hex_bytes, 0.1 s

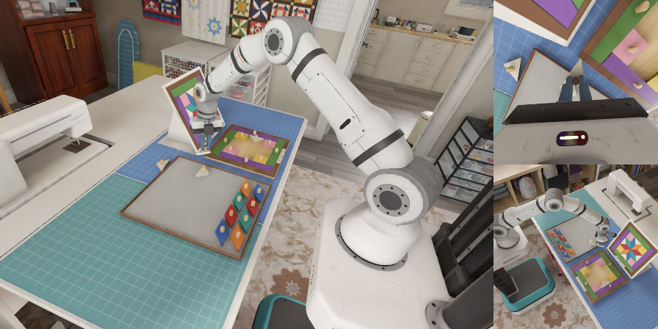R -91 578 872, 0 100 0, 93 0 37, 12. Base. Camera 662, 7 59 80, 99 -12 0

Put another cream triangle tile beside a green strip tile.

89E90B7FF800800800FFF800800800
